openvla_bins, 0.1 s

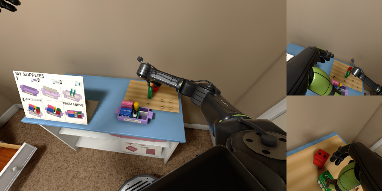R 65 -79 787, -16 43 89, 92 -27 29, 39, tips 15 20 125, 24 74 126, 6 74 126, -10 40 65, -22 39 59. L -252 -175 199, 75 25 61, 36 62 -70, 96, tips 15 12 123, 21 -106 124, 4 -106 125, -13 -107 122, -28 -104 102. Base. Head -25 48. Camera 1423, 0 -67 -75

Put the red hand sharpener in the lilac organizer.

135 120 136 121 136 132 104 128 128 128 128 128 128 128 128 128 128 128 128 128 128 128 128 128 128 128 128 128 255 128 128 128 128 128 128 128 128 128 128 128 128 128 128 128 128 128 128 128 128
